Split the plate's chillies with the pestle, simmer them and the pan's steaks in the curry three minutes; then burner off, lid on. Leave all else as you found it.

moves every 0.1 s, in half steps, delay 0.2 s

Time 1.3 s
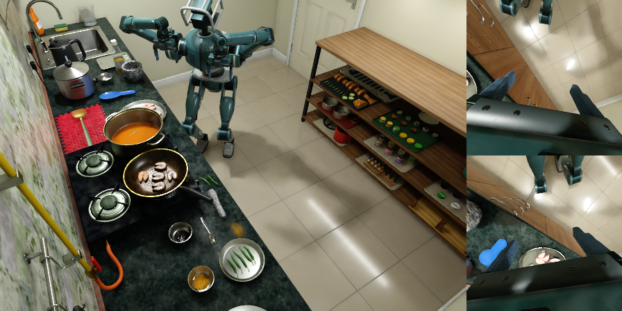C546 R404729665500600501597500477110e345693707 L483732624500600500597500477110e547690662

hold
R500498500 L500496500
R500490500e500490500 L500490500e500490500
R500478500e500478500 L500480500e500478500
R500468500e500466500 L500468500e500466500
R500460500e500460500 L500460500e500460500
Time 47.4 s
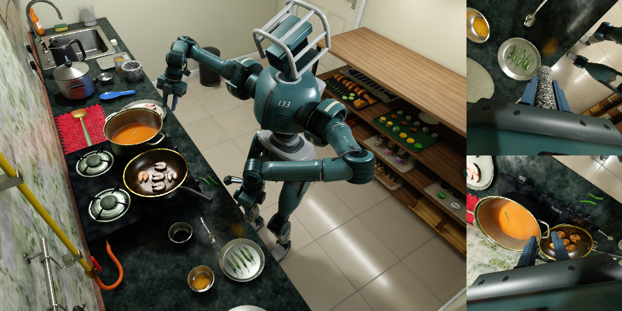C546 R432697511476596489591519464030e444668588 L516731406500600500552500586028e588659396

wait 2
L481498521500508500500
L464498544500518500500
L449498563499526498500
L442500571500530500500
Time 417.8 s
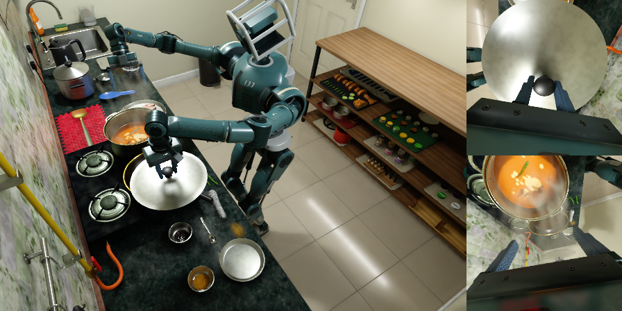C546 R391680526521583449592501538110e419671608 L444694420500600500413500451039e515657434

B502468500
B502469500
B501471500
B501473501
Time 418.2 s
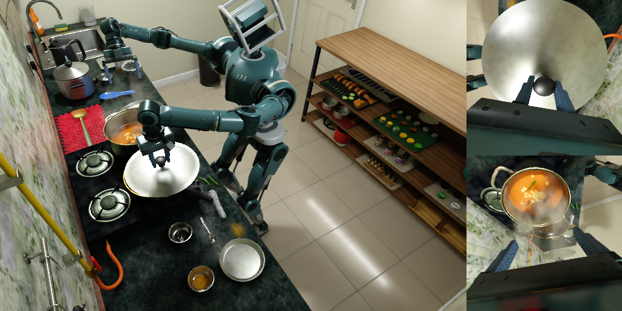C546 R384680538521583449592501538110e411671619 L436694432500600500413500451039e507657446

B501475501
B502477500
B502479500
B501481500
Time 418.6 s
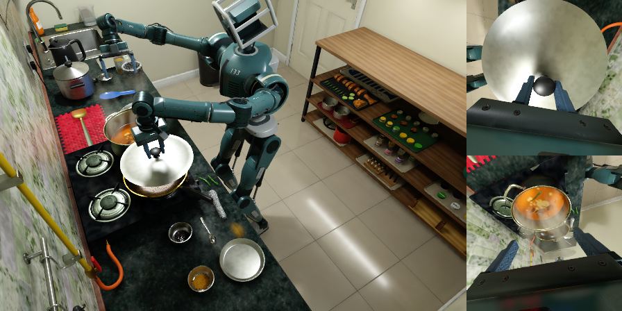C546 R378680548521583449592501539110e405671629 L431694442500600500413500451039e502657455

B500483500
B501485500
B501487500
B501490500
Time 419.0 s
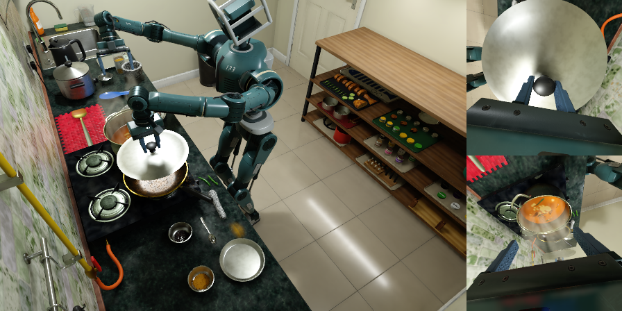C546 R374680554521583449592501539110e401671635 L426694448500600500413500451039e498657462

B500492500
B500495501
B500497501
hold
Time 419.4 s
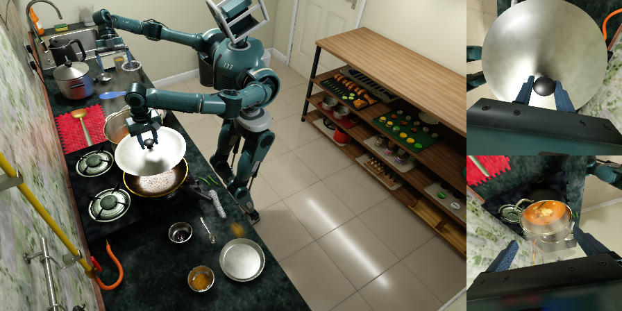C546 R371680558521583449592501539110e399671638 L424694452500600500413500451039e496657465

hold
hold
hold
hold
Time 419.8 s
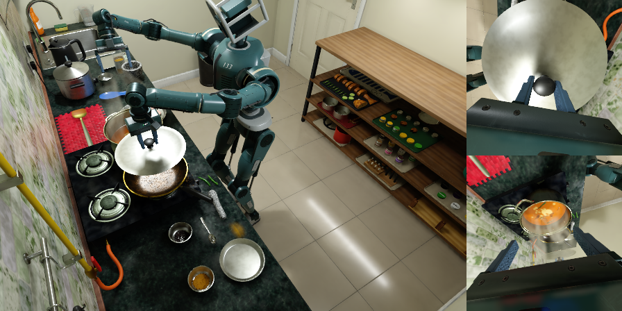C546 R371680558521583449592501539110e399671638 L424694452500600500413500451039e496657465

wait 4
L501496502
hold
hold
hold
L485504526
L469510553
L456512578
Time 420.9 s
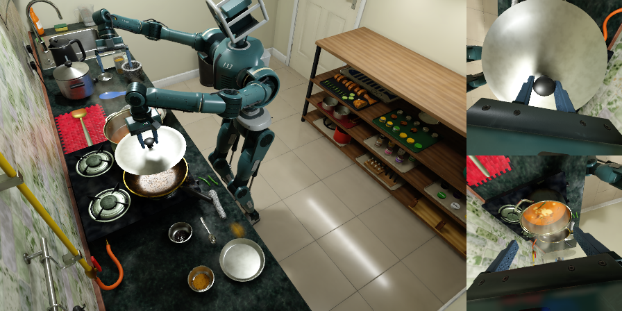C546 R371680558521583449592501539110e399671638 L424694452500600500413500450039e495657465

L450514586
L448516590
L448516590
L450514589
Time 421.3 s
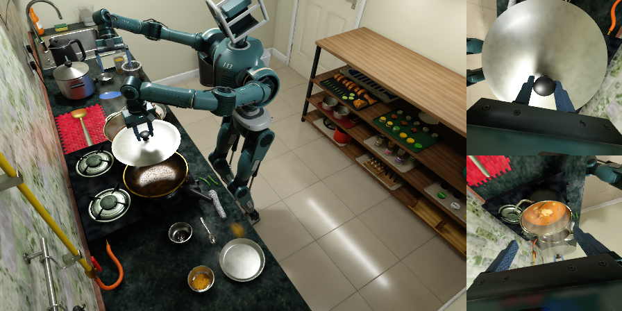C546 R371680558521583449592501539110e399671638 L414697469500600500413500451039e487657471

L450514589
L450516589
L448518590500502500500
L448516590
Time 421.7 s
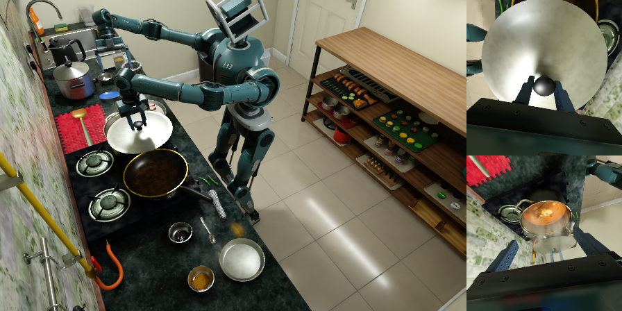C546 R371680558521583449592501539110e399671638 L404701488500600500413500451039e476658481

L450518589
L454524582
L459534572
L472546548
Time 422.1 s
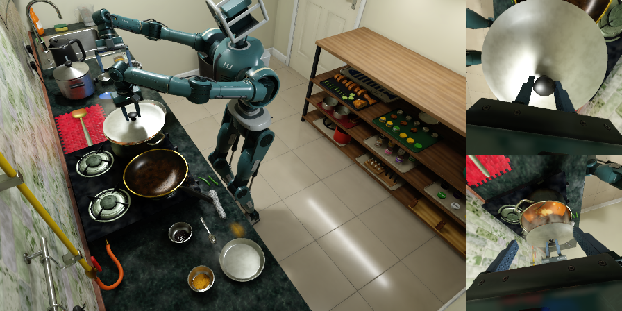C546 R371680558521583449592501539110e399671638 L393705507500600500413500451039e465661495

L487550522
L497534505
hold
hold
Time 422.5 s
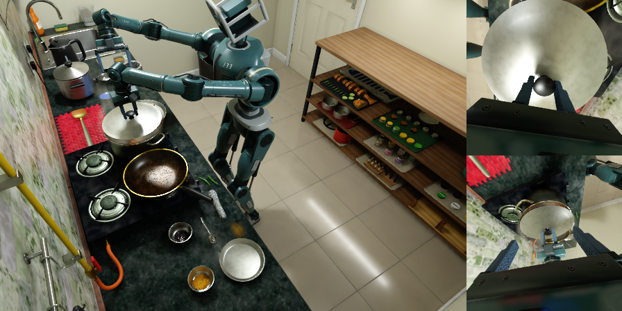C546 R371680558521583449592501539110e399671638 L388715516500600500413500451039e461666500

hold
hold
hold
hold
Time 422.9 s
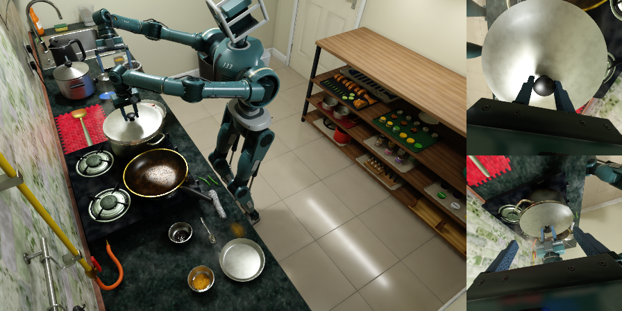C546 R371680558521583449592501539110e399671638 L388715516500600500413500451039e461666500

L502498499
L502500496
L500502494
L500504494
L500504497
L500504500
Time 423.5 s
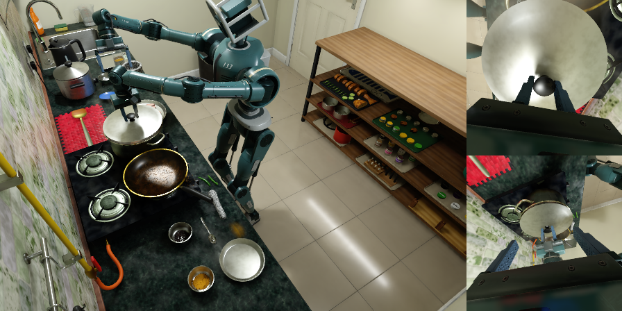C546 R371680558521583449592501539110e399671638 L388716515500600500413500451039e461666499

L501502502
L501502502
L500502500
L499504498
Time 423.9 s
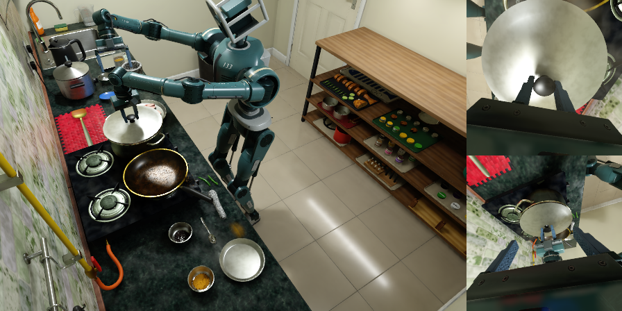C546 R371680558521583449592501539110e399671638 L388717515500600500413500451039e461667499

L500502500
hold
hold
hold
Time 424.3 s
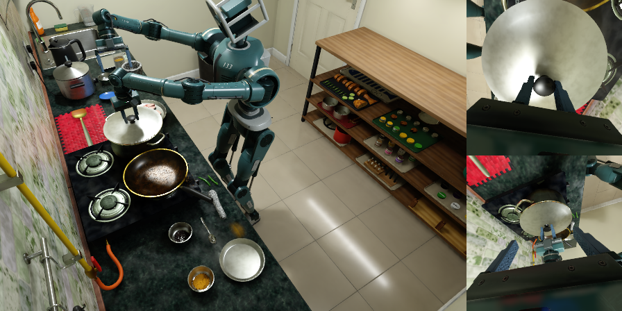C546 R371680558521583449592501539110e399671638 L388718515500600500413500451039e461667499

L500500500500500500527
hold
hold
hold
hold
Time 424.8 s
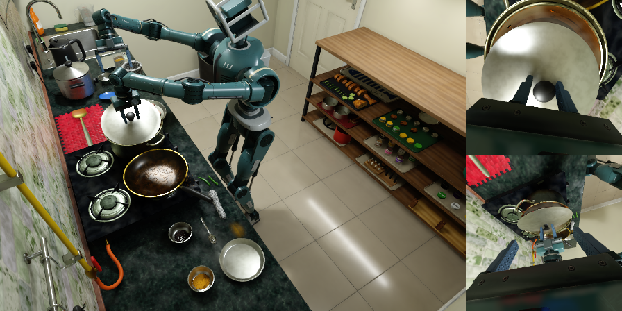C546 R371680558521583449592501539110e399671638 L388718516500600500413500451054e461667499

hold
hold
hold
hold
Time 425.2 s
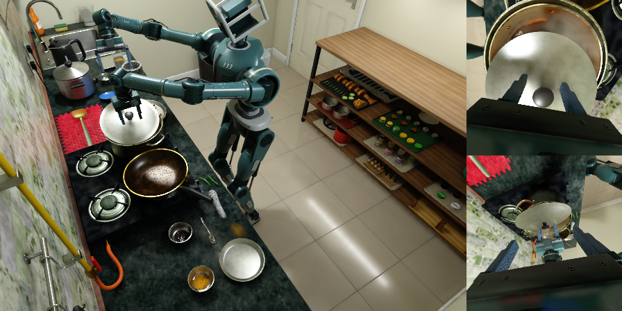C546 R371680558521583449592501539110e399671638 L388718515500600500413500451066e461667499

hold
hold
hold
hold
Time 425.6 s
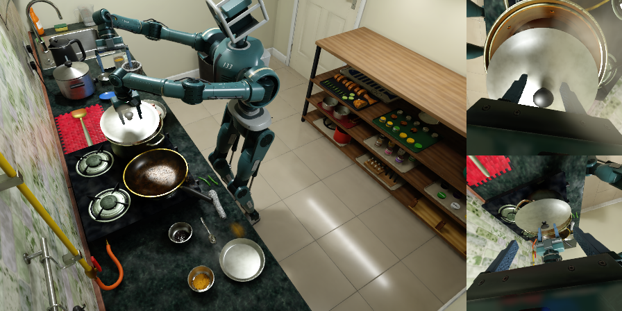C546 R371680558521583449592501539110e399671638 L388718515500600500413500451066e461667499

hold
hold
hold
hold
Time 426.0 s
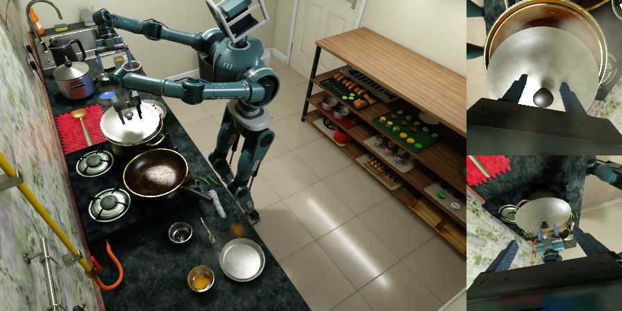C546 R371680558521583449592501539110e399671638 L388718515500600500413500451066e461667499

hold
hold
hold
hold
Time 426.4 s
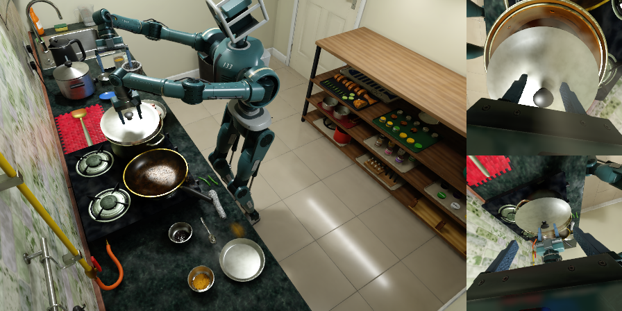C546 R371680558521583449592501539110e399671638 L388718515500600500413500451066e461667499

hold
hold
hold
hold
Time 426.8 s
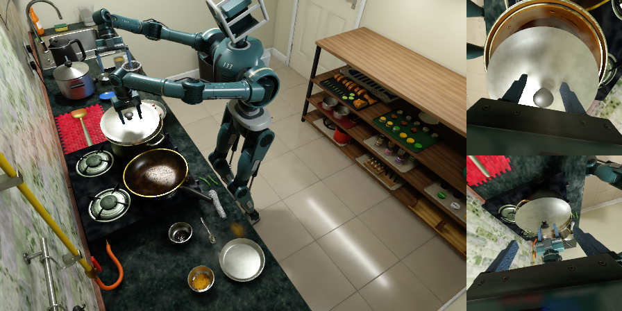C546 R371680558521583449592501539110e399671638 L388718515500600500413500451066e461667499

hold
hold
hold
hold
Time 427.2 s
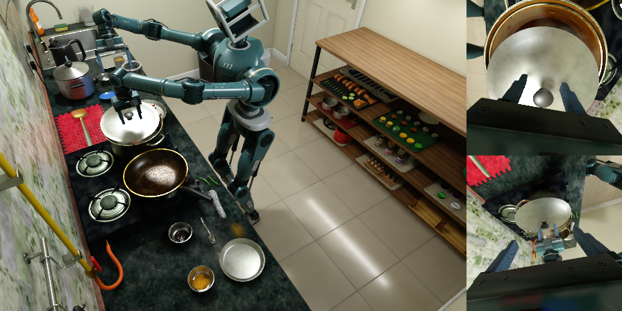C546 R371680558521583449592501539110e399671638 L388718515500600500413500451066e461667499

hold
hold
hold
hold
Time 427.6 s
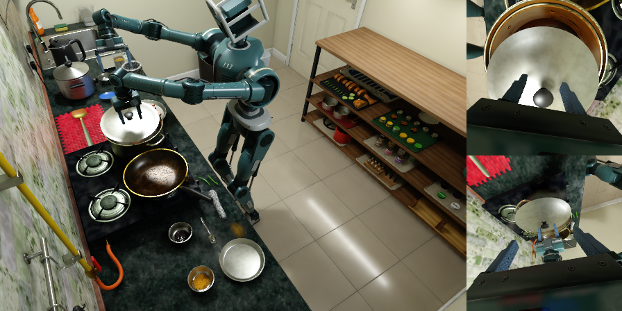C546 R371680558521583449592501539110e399671638 L388718515500600500413500451066e461667499

hold
hold
L491500511505500503500
L483502520512500508500
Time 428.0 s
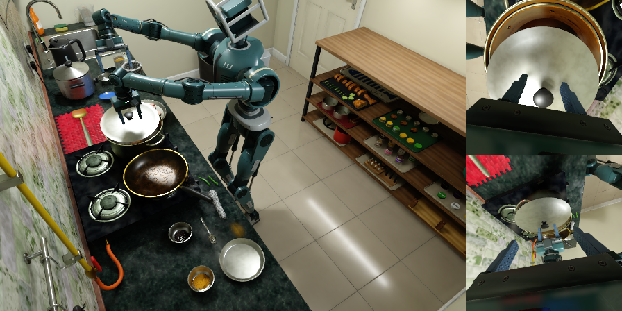C546 R371680558521583449592501539110e399671638 L388718515500600500413500451066e461667499

L480502525515500508500
L481502524514500507500
L488502516
L495500507503500503500
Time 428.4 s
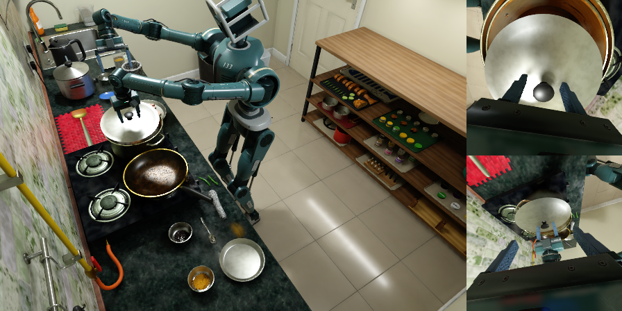C546 R371680558521583449592501539110e399671638 L385718519495600508413500451066e460669500

hold
L502500499500500500460
L500500500500500500460
L500500500500500500460
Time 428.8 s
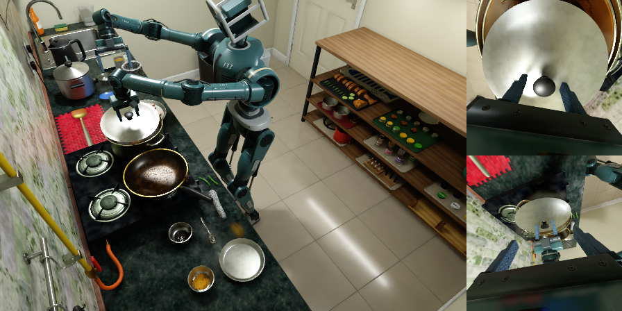C546 R371680558521583449592501539110e399671638 L384718521494599511413500451066e460669499

L500500500500500500460
L500500500500500500460
L500500500500500500490
L500500500500500500490
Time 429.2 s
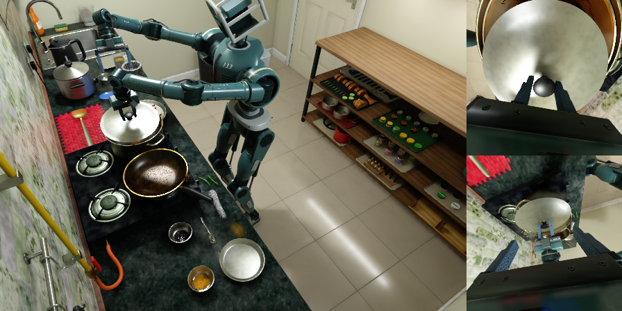C546 R371680558521583449592501539110e399671638 L384718521494599511413500451039e460669499

L500500500500500500490
hold
hold
hold
